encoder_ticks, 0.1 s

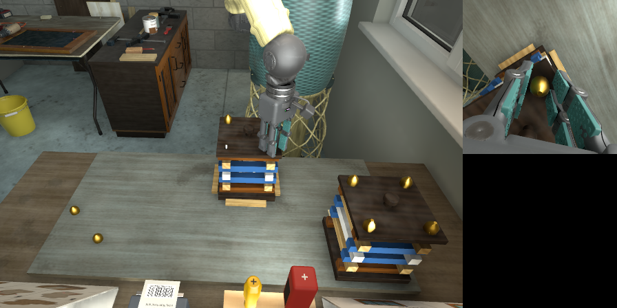R joints 145 13 25 110 -35 -46 -6, 688 -103 1045, 0 0 -100, 72 -70 0, 30. Torso joints 643. Base. Camera 1260 -151 1514, -74 -8 -67, -11 99 0
3694,2195,2333,3300,1651,1525,1982,30,643,0,0,2048

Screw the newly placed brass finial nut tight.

3666,2248,2386,3301,1569,1487,1752,30,643,0,0,2048
